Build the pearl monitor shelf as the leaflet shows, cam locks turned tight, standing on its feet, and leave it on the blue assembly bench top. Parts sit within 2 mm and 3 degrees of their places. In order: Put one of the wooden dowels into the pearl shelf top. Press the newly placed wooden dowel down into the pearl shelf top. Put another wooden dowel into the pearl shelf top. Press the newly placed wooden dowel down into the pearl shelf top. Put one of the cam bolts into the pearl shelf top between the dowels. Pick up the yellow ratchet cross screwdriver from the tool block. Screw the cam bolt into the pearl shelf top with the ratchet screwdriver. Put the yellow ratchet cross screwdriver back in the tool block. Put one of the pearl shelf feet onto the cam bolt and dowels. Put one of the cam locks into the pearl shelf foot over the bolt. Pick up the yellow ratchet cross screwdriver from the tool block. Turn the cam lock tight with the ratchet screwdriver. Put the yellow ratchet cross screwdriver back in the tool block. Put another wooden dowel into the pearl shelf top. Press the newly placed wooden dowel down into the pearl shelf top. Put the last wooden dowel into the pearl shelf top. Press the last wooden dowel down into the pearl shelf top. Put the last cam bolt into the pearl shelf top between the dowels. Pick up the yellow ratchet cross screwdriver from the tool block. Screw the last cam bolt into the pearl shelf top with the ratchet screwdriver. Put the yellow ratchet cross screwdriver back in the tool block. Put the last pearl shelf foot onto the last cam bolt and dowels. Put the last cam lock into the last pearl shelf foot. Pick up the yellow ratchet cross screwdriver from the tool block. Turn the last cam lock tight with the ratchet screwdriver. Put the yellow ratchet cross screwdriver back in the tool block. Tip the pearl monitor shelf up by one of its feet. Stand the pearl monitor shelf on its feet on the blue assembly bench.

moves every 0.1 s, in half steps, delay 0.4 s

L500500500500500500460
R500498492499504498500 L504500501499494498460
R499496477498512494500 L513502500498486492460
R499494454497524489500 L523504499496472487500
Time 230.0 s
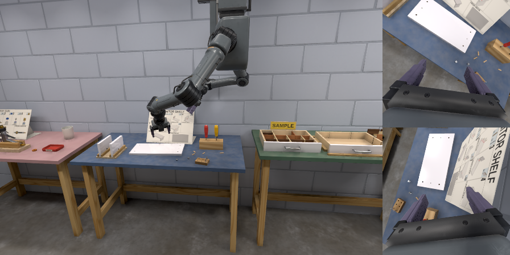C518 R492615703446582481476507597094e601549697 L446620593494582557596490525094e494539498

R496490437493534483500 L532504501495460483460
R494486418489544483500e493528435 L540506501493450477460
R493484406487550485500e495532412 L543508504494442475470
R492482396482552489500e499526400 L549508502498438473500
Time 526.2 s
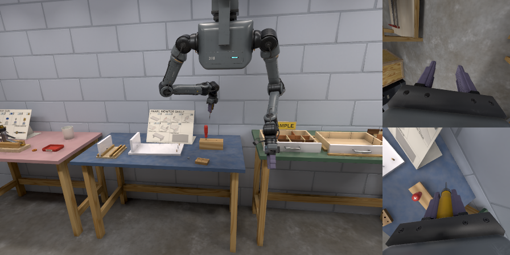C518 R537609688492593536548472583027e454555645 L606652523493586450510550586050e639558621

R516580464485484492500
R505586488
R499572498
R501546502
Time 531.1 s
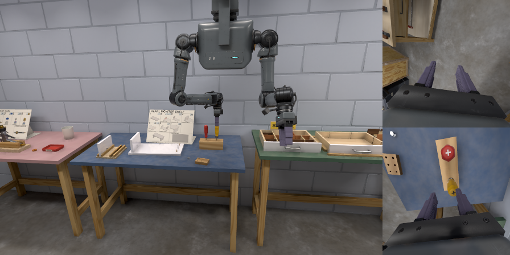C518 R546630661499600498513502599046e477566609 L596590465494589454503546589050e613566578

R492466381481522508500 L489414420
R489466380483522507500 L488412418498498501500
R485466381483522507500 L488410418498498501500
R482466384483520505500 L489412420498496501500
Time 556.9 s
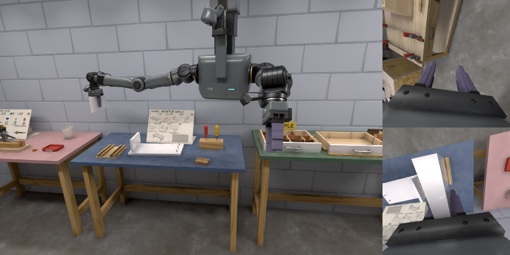C518 R322585660500600500401500516022e409544641 L555563394489586451508550586050e587546501

R500468500e500468500 L500470500e501468502
R500464500e500464500 L500466500e501466502
R498460501e500462500 L498462501e500462500
R498464501e500466500 L498466501e500466500
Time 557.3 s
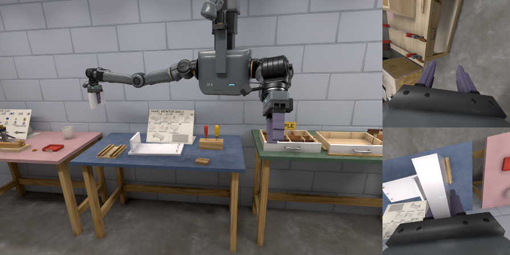C518 R322578660500600500401500516022e409537642 L555556394489586451508550586050e587540501

R500468500e500470500 L500470500e500470500
R500470500e502470499 L500472500e499470502
R500472500e502468499 L500474500e501470502
R498478501e502474499 L500480500e501474502
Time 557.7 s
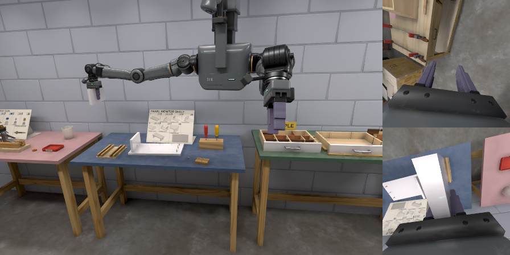C518 R322571660500600500401500516022e409529642 L555549394489586451508550586050e587532501

R500484500e500484500 L500486500e501484502
R501490502e500494500 Le501490502
Re502496499
hold
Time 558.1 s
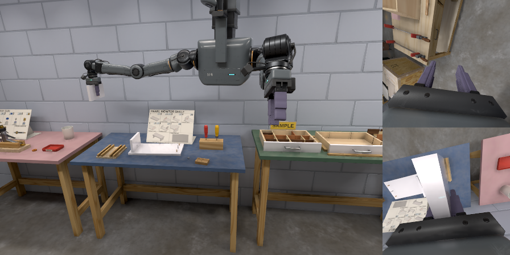C518 R322565660500600500401500516022e409522642 L555542394489586451508550586050e587525501

hold
L500496500
R500488500e500492500 L500488500e498490501
R500476500e500480500 L500478500e498480501
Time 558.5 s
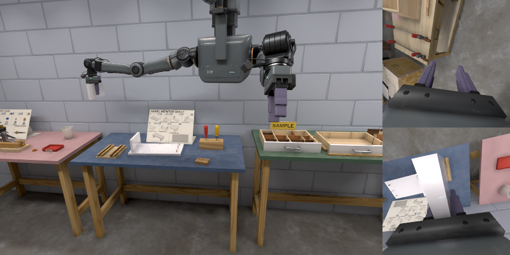C518 R322563660500600500401500516022e410520642 L555541394489586451508550586050e587523501

R498470501e500472500 L498474501e500474500
R498478501e500480500 L500482500e500480500
Re499494498 Le500492500
hold
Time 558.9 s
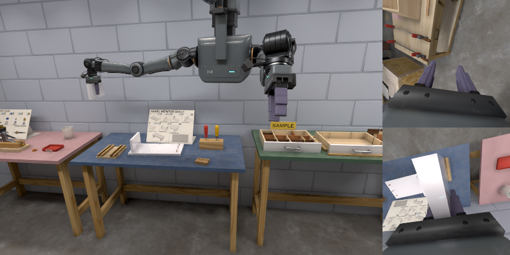C518 R322562660500600500401500516022e410519642 L555540394489587451508550586050e587522501

hold
hold
B497499496
B486496483
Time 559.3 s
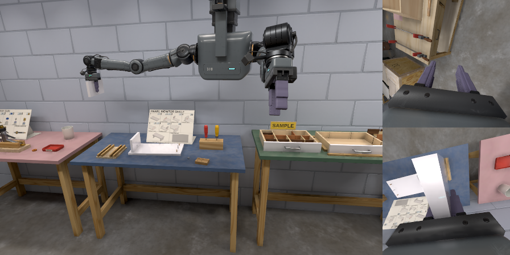C518 R322558660500600500401500516022e409515642 L555536394489587451508550586050e587518501

B472492465
B460490450
B456489446
B461490451
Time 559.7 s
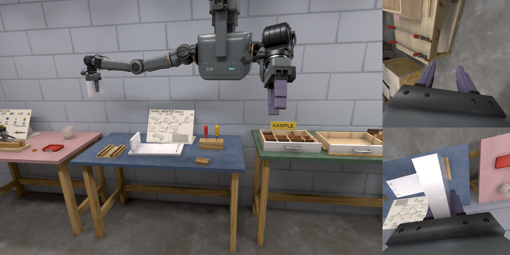C518 R322558663500600500402500517022e410515643 L553535394489586451509550586050e587518502

B473492465
B488496484
hold
hold
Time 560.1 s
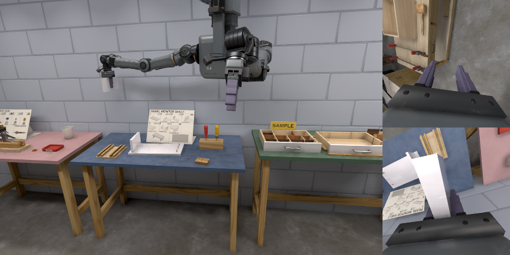C518 R335558715500600500405500532022e417515678 L523536415482587454522550584050e574518514

hold
hold
hold
hold
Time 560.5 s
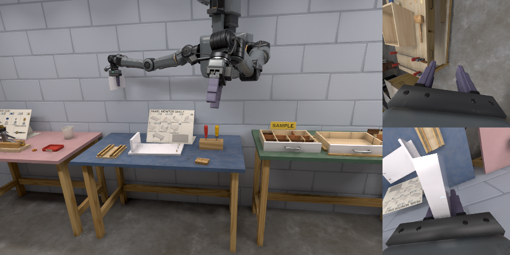C518 R340558730500600500407500536022e422515694 L514535421480586454525550583050e568518520

R500478500
R500452500
R498420501
R496406499502498501500
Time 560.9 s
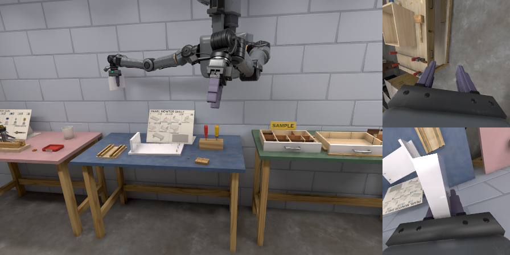C518 R340558729500600500407500536022e422515693 L514536421480587454525550583050e568518520

R481418499520484503500
R465448496537468506500
R455478488546460507500
R448500480548454507500
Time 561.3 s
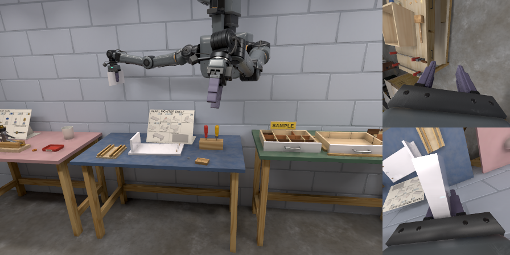C518 R340545729500600501407500536022e421510694 L514536421480586454525550583050e568518520

R447512470547450505500
R451518462546448501500
R457528452546446499500
R460538443543446496500
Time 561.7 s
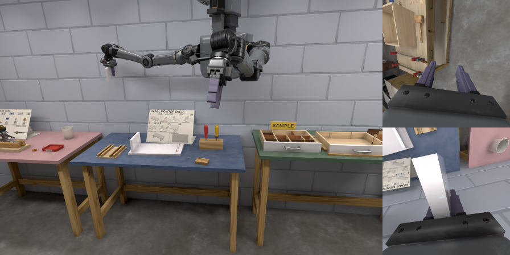C518 R332536728493596528401489510022e420508691 L514536421480586454525550583050e568518520

R468550434539446492500
R475558430538444489500
R486570425536442487500
R495580422533444484500e524540516
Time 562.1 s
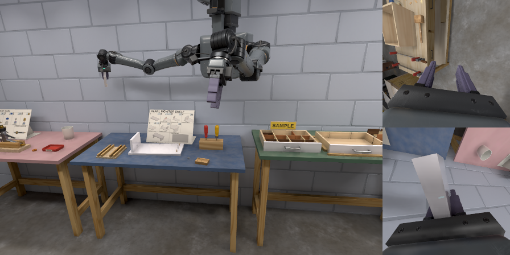C518 R321541718475581554406494466022e421519689 L514536421480587454525550583050e568518520

R507588425530446483500e522532518
R515590431526448482500
R527594436523452480500
R534594438521454479500
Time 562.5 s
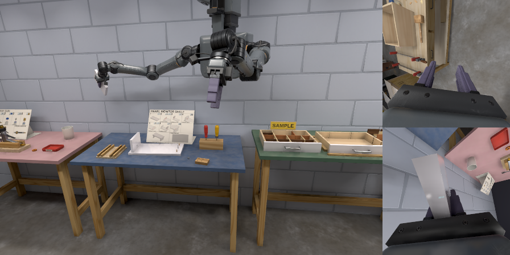C518 R317556702457567561430517431022e425530691 L514536421480587454525550583050e568518520

R542594444517456480500
R549594448515458479500
R559592453515460479500
R564590456515462479500
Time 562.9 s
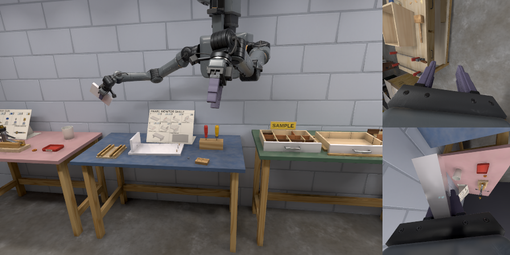C518 R321577687444562555465542416022e431536695 L514536421480587454525550583050e568518520

R572590462512462478500e521506523
R578586466512464476500
R583580471510464476500
R592576472507466475500
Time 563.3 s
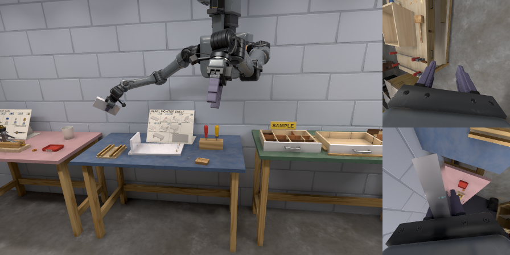C518 R333598675438566543500555417022e437541700 L514536421480586454525550583050e568518520

R600568478507466475500
R603562482507466475500e522496531
R607554487505468475500e521492529
R610550490505470475500e526494530
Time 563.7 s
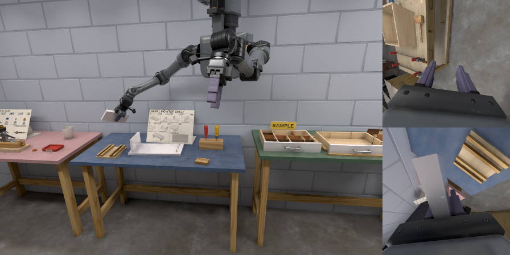C518 R351617668440573532533559426022e442543706 L514536421480586454525550583050e568518520

R615548493503472474500e525494528
R615546495501474475500
R615542499501474475500
R615542501501474475500
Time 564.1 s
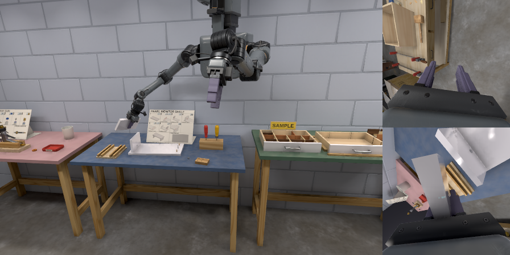C518 R375630664448583521561553441022e447542712 L514536421480587454525550583050e568518520

R618542502499476475500
R618542502498478478500
R616540505498480478500e515492516
R617538507497480476500
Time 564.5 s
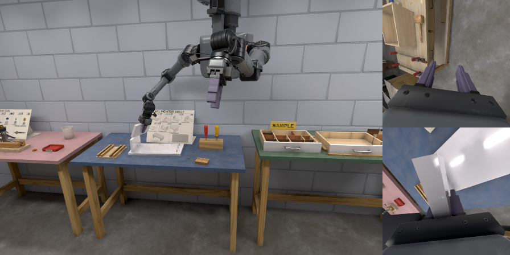C518 R401641663462591513581540457022e453541719 L514536421480587454525550583050e568518520

R617536507497480476500
R618538511497482476500
R613536508496482478500
R600530508496484480500
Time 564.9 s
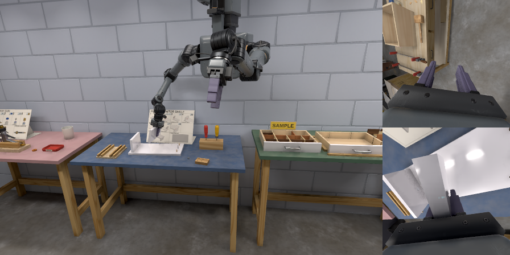C518 R427650664477597506593524471022e457539723 L514536421480587454525550583050e568518520

R575522507497490484500
R549514504497494489500
R523506501498496494500
R506500500
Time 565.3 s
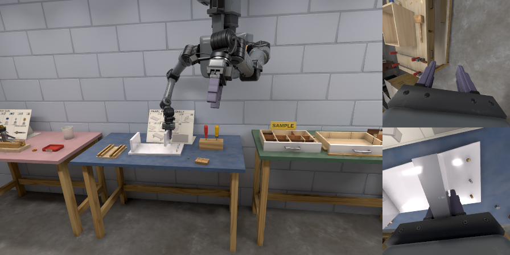C518 R452658665493600502599507484022e462540725 L514536421480586454525550583050e568518520

hold
hold
R514506498
R528514496
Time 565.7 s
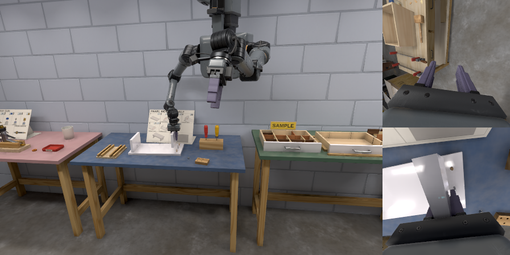C518 R462661666500600500599500489022e465541726 L514536421480586454525550583050e568518520

R532518497
R522518498
R510520499
R504520499
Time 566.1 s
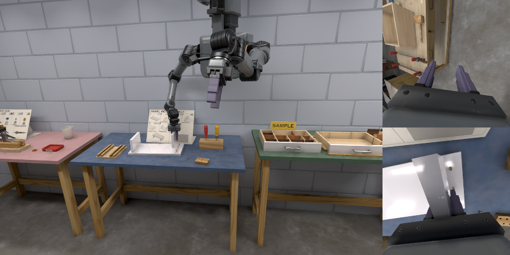C518 R464662666500600500599500489022e466542726 L514536421480586454525550583050e568518520

R502518499
R502518499
R504518499
R506522498500500500500
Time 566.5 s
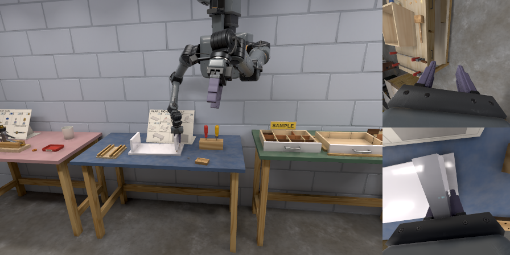C518 R468667665500600500599500489022e469546725 L514536421480586454525550583050e568518520

R506520498
hold
hold
R506518498
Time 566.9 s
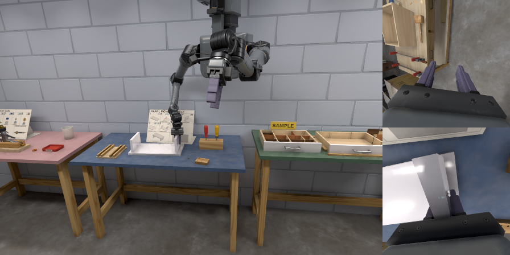C518 R468670665500600500599500489022e470548724 L514536422479586454525550583050e568518520

R508522498
R508524500
R510524499
R510524499506500498500
R511524501516500497500
R511524501520500498500
